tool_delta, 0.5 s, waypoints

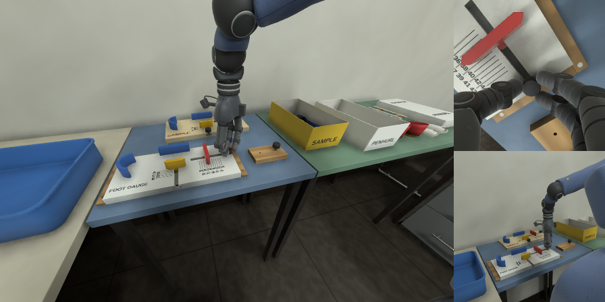R 3 289 414, 0 100 0, 41 0 91, 16, tips 0 -20 176, 15 18 177, -15 19 177. Base. Camera 334, 0 59 81, 100 0 0

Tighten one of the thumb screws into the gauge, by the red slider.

R502500499500499596484t500520491i500485495m500484495 B500500500
